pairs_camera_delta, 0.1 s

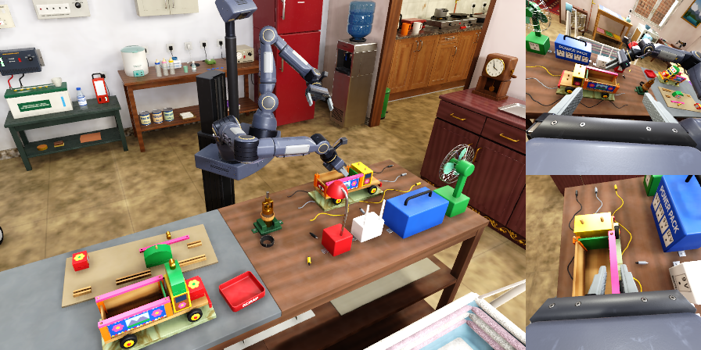R 360 -14 1563, 59 51 63, 41 49 -77, 25. L 293 -349 1757, 12 82 -56, -92 -13 -38, 110. Base. Camera 995, 0 -85 -53

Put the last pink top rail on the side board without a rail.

R: position x=-1 y=-10 z=-16 rotation rx=-0.5 ry=+1.7 rz=+1.1 grip=+13 | L: position x=+0 y=+0 z=+0
